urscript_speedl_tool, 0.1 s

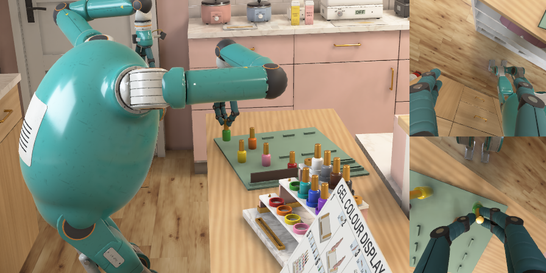R 46 648 1918, -3 100 5, -59 -6 80, 5, tips 0 -11 145, 12 10 147, -12 12 146. L -229 532 2169, 0 100 0, 42 0 -91, 126, tips 0 75 145, 12 -74 147, -12 -74 147. Base. Camera 750, -1 34 94, 100 4 0

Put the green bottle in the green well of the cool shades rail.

speedl(in_tool([0.196, -0.166, -0.081, 0.00, -0.01, -0.09]), a=5) # right
rq_move(255) # right
set_thumb([0.000, 0.000, 0.000]) # right
set_index([0.000, 0.000, 0.000]) # right
set_middle([0.000, 0.000, 0.000]) # right
speedl(in_tool([0.000, 0.000, 0.000, 0.00, 0.00, 0.00]), a=5) # left
rq_move(0) # left
set_thumb([0.000, 0.000, 0.000]) # left
set_index([0.000, 0.000, 0.000]) # left
set_middle([0.000, 0.000, 0.000]) # left
set_base([0.000, 0.000, 0.00])
